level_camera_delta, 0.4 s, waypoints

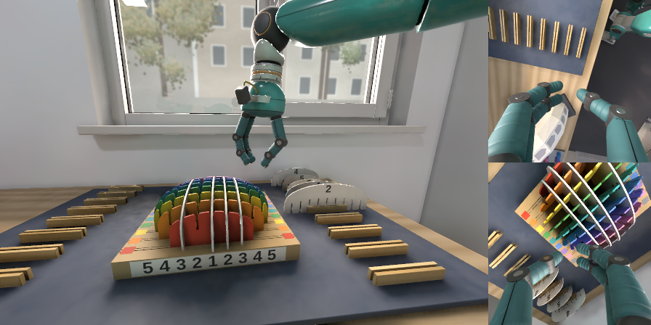R 28 67 363, -9 100 4, -85 -9 52, 20, tips 0 -19 145, 12 18 147, -12 18 146. L -437 -40 147, -1 100 6, 25 6 -97, 20, tips 0 19 145, 12 -18 147, -12 -18 147. Base. Head 12 12. Camera 219, 0 21 98, 100 0 0

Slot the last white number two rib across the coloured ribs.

R589502519499553498499t500500501i500500500m500500500 L500500500500500500501t500500500i500500500m500500500 B500500500
